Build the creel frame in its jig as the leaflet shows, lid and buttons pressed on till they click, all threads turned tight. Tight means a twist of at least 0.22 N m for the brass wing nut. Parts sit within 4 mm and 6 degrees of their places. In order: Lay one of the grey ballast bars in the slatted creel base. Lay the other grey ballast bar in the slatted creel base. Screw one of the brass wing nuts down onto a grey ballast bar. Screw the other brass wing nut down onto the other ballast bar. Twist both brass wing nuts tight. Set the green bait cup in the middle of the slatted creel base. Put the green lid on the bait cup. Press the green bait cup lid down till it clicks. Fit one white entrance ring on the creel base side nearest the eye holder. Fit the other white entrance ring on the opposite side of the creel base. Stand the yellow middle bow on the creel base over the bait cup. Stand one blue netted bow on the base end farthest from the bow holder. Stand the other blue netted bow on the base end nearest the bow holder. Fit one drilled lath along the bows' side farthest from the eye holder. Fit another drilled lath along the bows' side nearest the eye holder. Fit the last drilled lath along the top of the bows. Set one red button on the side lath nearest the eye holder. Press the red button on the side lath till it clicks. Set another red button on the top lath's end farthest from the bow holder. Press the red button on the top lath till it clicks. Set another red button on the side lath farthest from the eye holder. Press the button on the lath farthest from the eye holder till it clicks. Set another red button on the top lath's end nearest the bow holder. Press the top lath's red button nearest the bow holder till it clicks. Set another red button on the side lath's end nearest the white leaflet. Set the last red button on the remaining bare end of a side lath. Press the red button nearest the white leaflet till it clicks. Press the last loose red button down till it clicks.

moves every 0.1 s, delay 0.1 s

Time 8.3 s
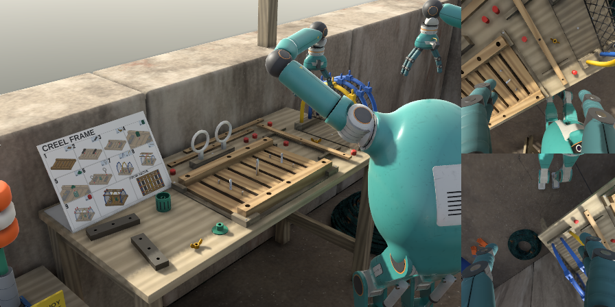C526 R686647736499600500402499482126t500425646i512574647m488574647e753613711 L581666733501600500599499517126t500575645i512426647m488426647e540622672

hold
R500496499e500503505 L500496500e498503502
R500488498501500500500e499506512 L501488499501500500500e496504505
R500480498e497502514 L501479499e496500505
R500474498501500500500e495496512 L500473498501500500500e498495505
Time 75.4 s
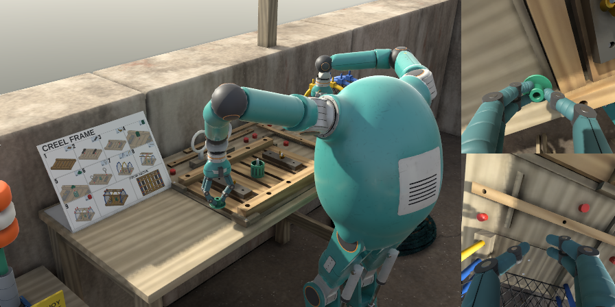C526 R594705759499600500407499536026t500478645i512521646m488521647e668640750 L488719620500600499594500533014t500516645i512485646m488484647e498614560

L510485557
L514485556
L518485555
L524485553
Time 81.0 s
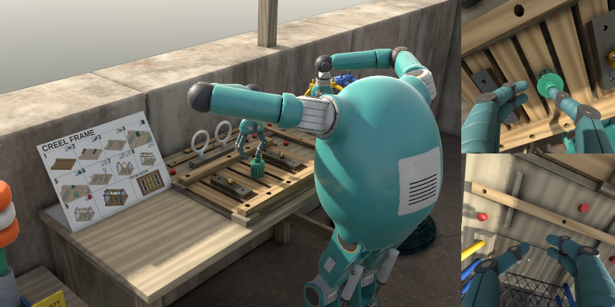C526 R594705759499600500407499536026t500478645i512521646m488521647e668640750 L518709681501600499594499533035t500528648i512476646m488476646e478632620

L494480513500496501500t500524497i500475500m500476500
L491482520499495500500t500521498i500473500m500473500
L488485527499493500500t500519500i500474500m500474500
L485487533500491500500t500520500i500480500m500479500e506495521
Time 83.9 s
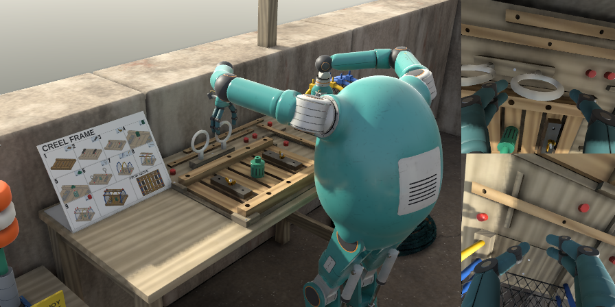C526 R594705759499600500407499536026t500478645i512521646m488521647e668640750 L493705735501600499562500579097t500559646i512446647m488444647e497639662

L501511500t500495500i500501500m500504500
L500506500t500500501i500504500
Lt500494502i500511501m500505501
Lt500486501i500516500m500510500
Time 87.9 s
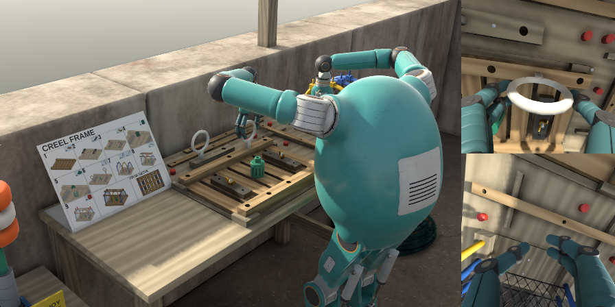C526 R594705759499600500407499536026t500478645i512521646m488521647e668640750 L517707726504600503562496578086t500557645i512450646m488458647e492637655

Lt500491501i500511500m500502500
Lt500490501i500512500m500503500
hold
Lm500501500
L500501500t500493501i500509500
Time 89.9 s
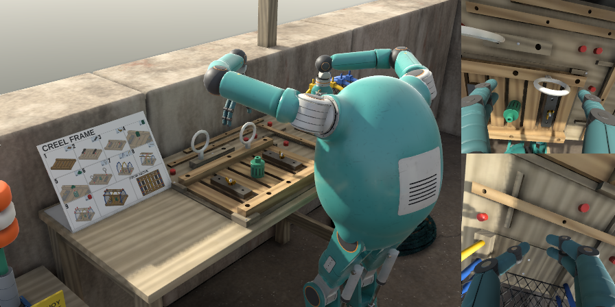C526 R594705759499600500407499536026t500478645i512521646m488521647e668640750 L504688722503600502562496578126t500573645i512427647m488427646e489628649

L444498483498499502500
L445501484e494498486
L448504485499500501500
L461510488499500501500
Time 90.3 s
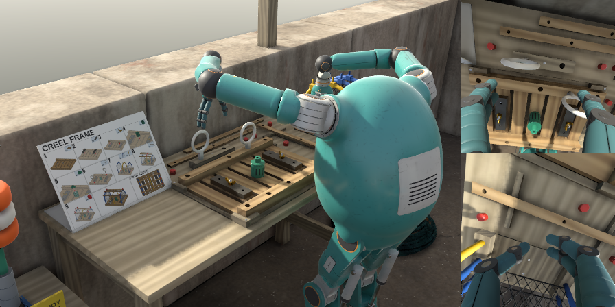C526 R594705760499600501407499536026t500478645i512521646m488521647e668640750 L479688715502600501562499579126t500573645i512427647m488427646e485628641

L476517492
L488512497
hold
hold
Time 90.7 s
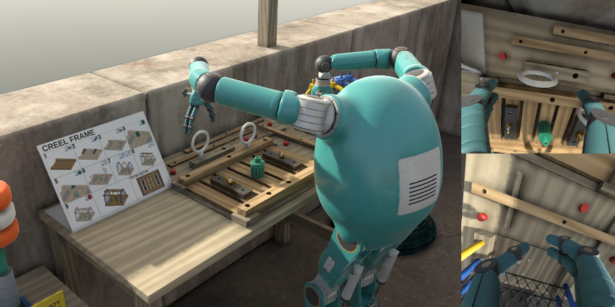C526 R594705760499600500407499536026t500478645i512521646m488521647e668640750 L470693712501600500562499579126t500573645i512427647m488427646e484631639

hold
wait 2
L501500500
hold
hold
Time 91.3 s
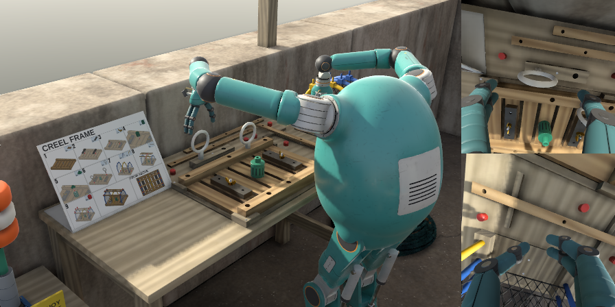C526 R594705760499600500407499536026t500478645i512521646m488521647e668640750 L470693712501600500562500579126t500573645i512427647m488427646e484631639

hold
L500510500t500491500i500508500m500509500
L501519499t500487500i500512500m500513500
L501524499t500488500i500511500m500512500
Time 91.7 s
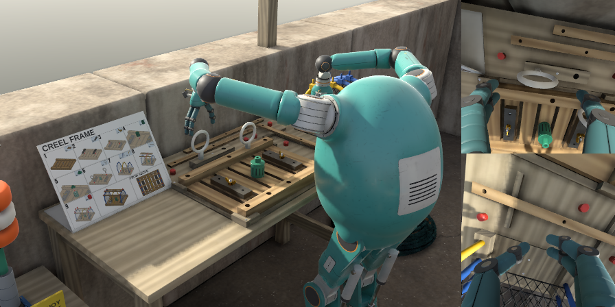C526 R594705759499600500407499536026t500478645i512521646m488521647e668640750 L470696712501600500562500579118t500568646i512432647m488433647e484632639

L500524500t500492500i500511499m500512500
L500525500t500495500i500511500m500512500
L500522500t500495500i500511500m500511500
L500516500t500495500i500505500m500505500
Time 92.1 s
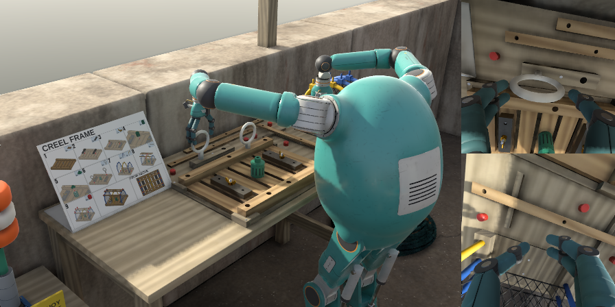C526 R594705759499600500407499536026t500478645i512521646m488521647e668640750 L471706712501600500562500579092t500557646i512447647m488448646e484637640

L500511500t500493500i500505500m500503500
Lt500499501m500504500
Lt500493501i500512500m500509500
Lt500486501i500516500m500513500
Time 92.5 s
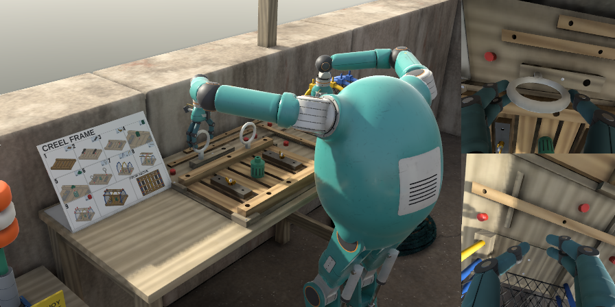C526 R594705759499600500407499536026t500478645i512521646m488521647e668640750 L471710712501600500562499579089t500556646i512448646m488454646e484639640

Lt500484501m500510500
Lt500479500i500520500m500512499
Lt500480499
L499502499t500485500i500518500m500503500
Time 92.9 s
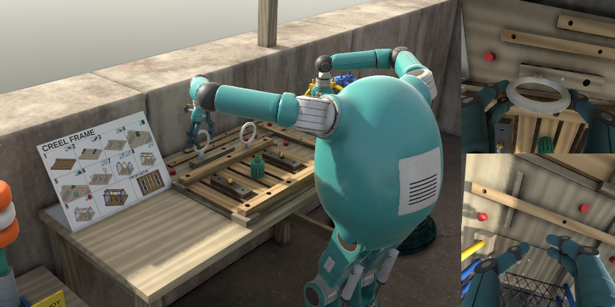C526 R594705759499600500407499536026t500478645i512521646m488521647e668640750 L471710712501600500562499579079t500554646i512448646m488467646e484639640

Lt500490500i500516500m500497500
Lt500493500i500514500m500494500
Lt500494500i500513500m500494500
Lt500495500i500511500m500495500
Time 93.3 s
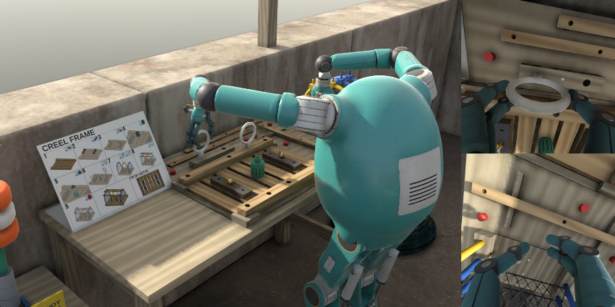C526 R594705759499600500407499536026t500478645i512521646m488521647e668640750 L471710712501600500562499579081t500555645i512448646m488466646e484639640

Lt500495501m500496501
R501497500t500495500i500505500m500504500 L500499499t500495501i500509501m500496501
R505484501t500488500i500512500m500511500 L500488500t500495501
R510469501500499500500 L501474500i500507501
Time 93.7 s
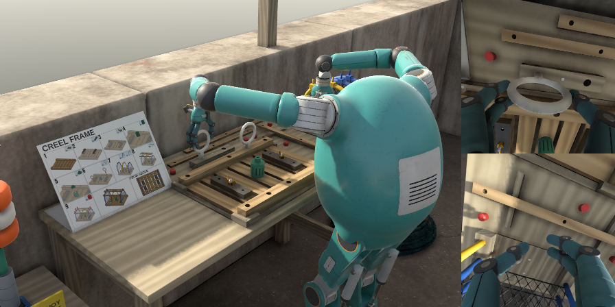C526 R595704759499600500407499536031t500475645i512523646m488523647e668640750 L471709712501600500562500579085t500557645i512449646m488461647e483639640

R516453501500498500500t500493500 L509463498500501500500t500495501i500507500
R520445501500497500500 L520463494499502500500t500494501i500508500
R522441502500497500500 L537473489500504500500t500492501i500510500m500502500
R525444503499497500500 L552486484500506500500t500490501i500510500
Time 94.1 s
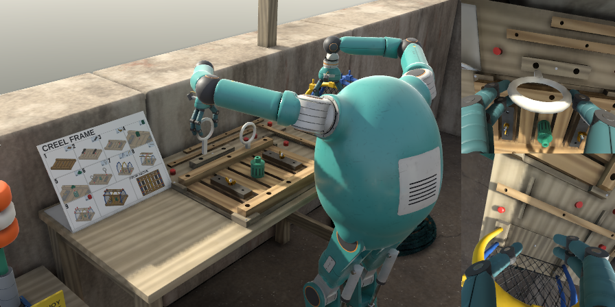C526 R602683760499600501405498532049t500466645i512532646m488532647e675631748 L477695711500600500564500577085t500557645i512449647m488460647e483632637

R536453504499495499500 L558492482500508499500i500511500m500503499
R548465504500493499500e538482483 L559492483500509499500t500491500e499489493
R557477505500491500500e546486478 L561492483500510499500t500492500i500511500m500500499e501489498
R561484505499489500500 L560493482499510499500t500494500i500510500m500498500e502491503
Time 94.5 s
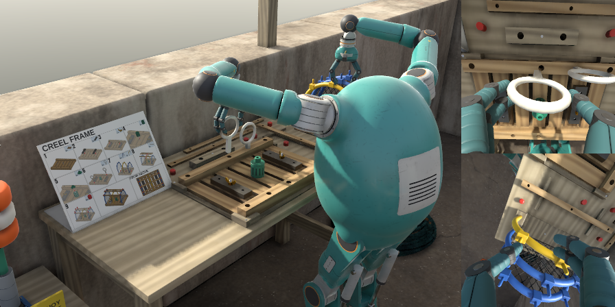C526 R620664762499600501403499524049t500466645i512532646m488532647e688622742 L502691703500600500573500569083t500556645i512449646m488463646e482627631

R562487505499488500500 L559493483499510499500i500509500
R561488506500488499500 L559493483500510499500t500495500m500498500
R561488506500488499500 L559492483500510499500i500508500
R561488505500488500500 L559493483500510499500m500498500
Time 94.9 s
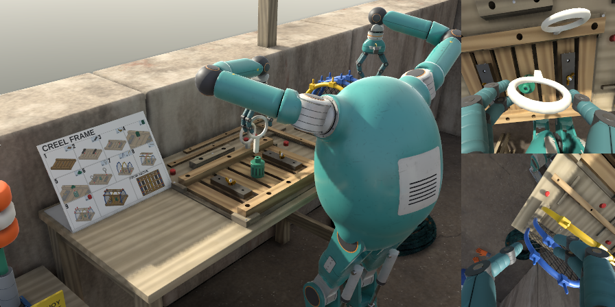C526 R647658764499600500400499506049t500466645i512532646m488532647e708618729 L528688695500600500582500557085t500557645i512449646m488461646e483624634

R562488506500488500500 L559493483500510499500i500507500
R562488505500488499500 L559493482499510499500t500495501e519490531
R562488505500489499500 L559496483499509499500i500508500
R562489506500489500500 L556501484500507499500t500493501i500509500m500501500
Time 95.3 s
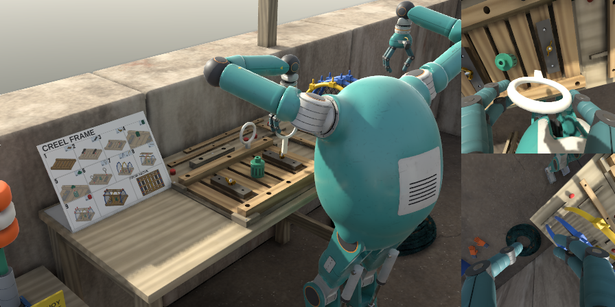C526 R674652766499600500401499488049t500466645i512532646m488532647e721615714 L554685687500600500590500543085t500557645i512449646m488460646e489620646

R562492506499490500500 L542512487500505499500t500492500i500509500m500502500
R559495505500491499500 L526517492
R546506504500493499500e507501485 L512513496i500510500
R529515502500496499500 Lt500493501
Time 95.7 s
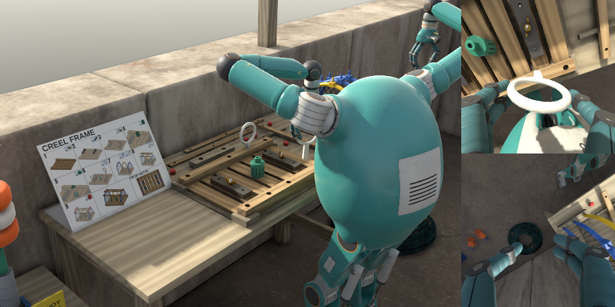C526 R701650768499600500403499475049t500466645i512532646m488532647e727613703 L570690682501600500593500538084t500556645i512449646m488461646e499621660

R513512501 L500500500500501500500t500494501i500509500m500499500
R504504500 L499499500500501500500
R500501500 L500500500t500495501i500508501
hold
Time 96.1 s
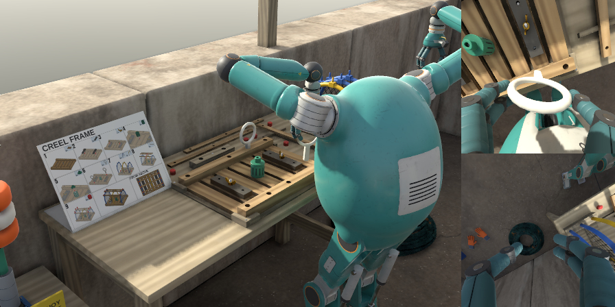C526 R706654769499600500404499472049t500466645i512532646m488532647e728613700 L570690682501600499593500537085t500557645i512449646m488461646e499622661

Lm500499500
Lt500493500i500509500m500500501
Lt500491501i500510500m500502501 B500501503
Lt500490501i500511500m500503500 B500505513
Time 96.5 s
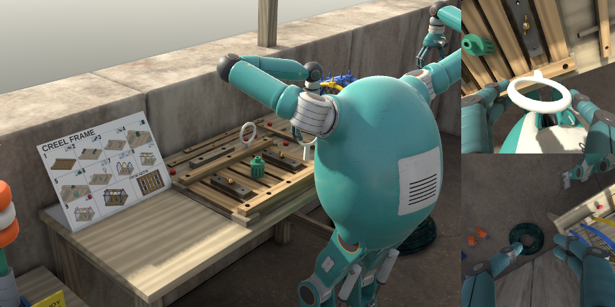C526 R706654769499600500404499473049t500466645i512532646m488532647e728613700 L571690682501600499593499537085t500556645i512449647m488460647e499622661

B499510528
Lt500492501m500501500 B499515542
Lt500493500i500510500m500499500 B499518554
Lt500494500m500498500 B498521563
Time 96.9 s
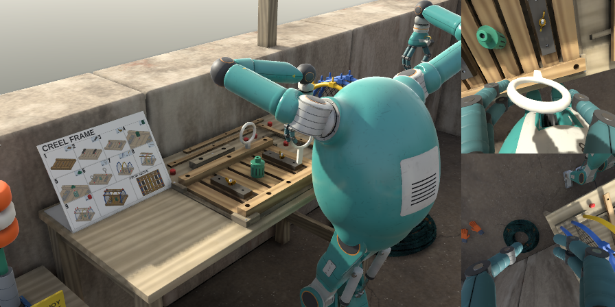C526 R688654775499600500407499463049t500466645i512532646m488532647e719613706 L562690675501600499589500546083t500556646i512449647m488462647e494622650

Lt500495500i500509500m500498500 B498524568
L500500499m500498500 B498525571
Lt500495500i500508500 B498524571
B498523568
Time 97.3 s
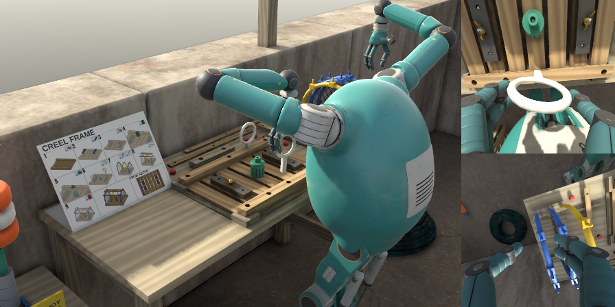C526 R648654781500600500417499445049t500466645i512532646m488532647e694613720 L545690657501600500577499564085t500557645i512449646m488461646e485622619

Lm500499500 B498521561
Lt500495501 B498518552
Lt500494501 B499514540
Li500508500 B500509527
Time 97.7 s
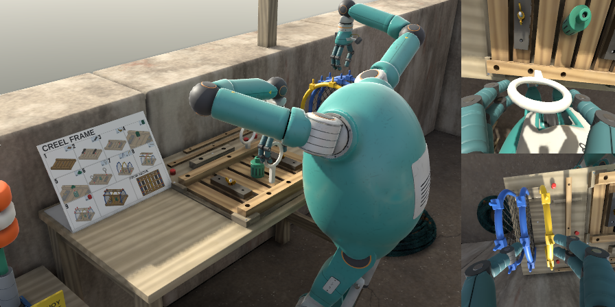C526 R614654779500600500428500431049t500466645i512532646m488532647e668613728 L535690639501600500564499576085t500557645i512449646m488460646e482622589

Lt500492501i500509500m500501500 B500504512
Lm500502500
Li500510500
hold
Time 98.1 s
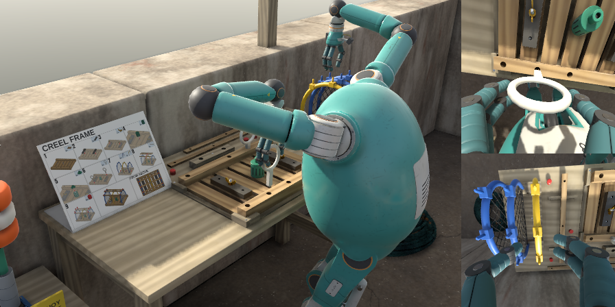C526 R608654778500600500430500428049t500466645i512532646m488532647e661613729 L534690636501600500562499579084t500556645i512449646m488461646e482622581

Li500509500
Lt500494500m500499500
Li500508500
Lt500495500
Lm500498500
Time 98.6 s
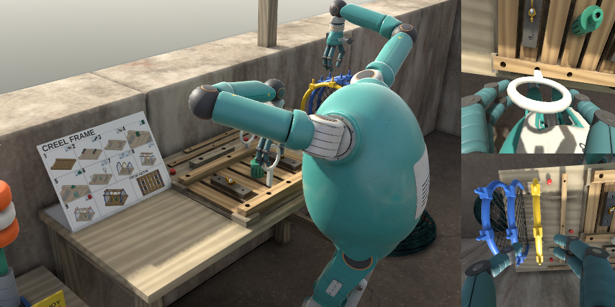C526 R608654778500600500430499428049t500466645i512532646m488532647e662613729 L534690636501600500562499579084t500556645i512449646m488461646e482622582

hold
Lt500495501
L499508499501500499500
L498517497502500498500t500493501m500501500
L498519497502500498500t500492501i500509500m500502500
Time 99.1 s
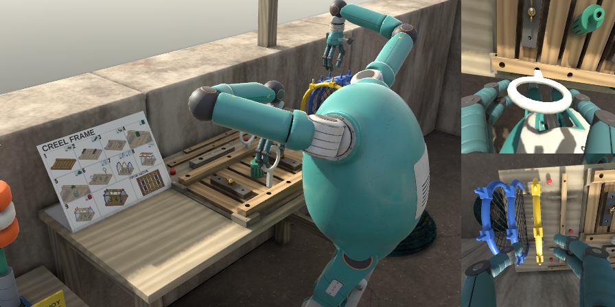C526 R608654778500600500430499428049t500466645i512532646m488532647e662613729 L533693635502600501562498579085t500557645i512449646m488459646e482623581

L499516498502500499500
L500513499i500510500
L500512500
L500514500t500494500i500509500
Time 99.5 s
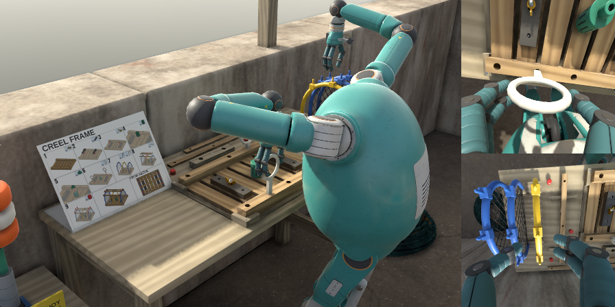C526 R608654778500600500430499428049t500466645i512532646m488532647e662613729 L533700635503600503562496578084t500556645i512449646m488461646e481629579

L500516500m500499500
L500516500t500495500i500508500
L500515500
L500510500m500499500
